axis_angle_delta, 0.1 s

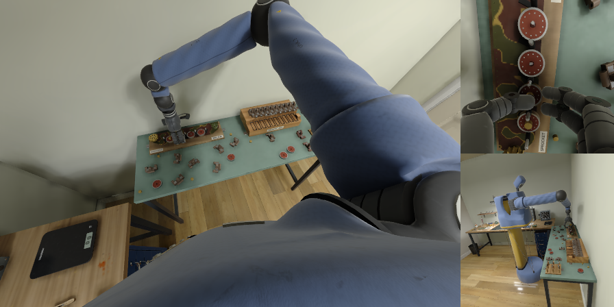R 725 100 850, 1 0 -100, -100 0 -1, 9, tips 0 -15 153, 15 17 160, -15 17 160. Base. Head -16 57. Camera 123 -22 1533, 52 -15 -84, -27 -96 0

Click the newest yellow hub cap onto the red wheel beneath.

position: -0.3 -0.1 -2.4; rotation: -0.24 0.96 0.16 0.6; gripper: 1.4; thumb: 0.0 -0.5 0.7; index: 0.0 0.0 0.0; middle: 0.0 0.0 0.0
base: 0.0 0.0 0.0
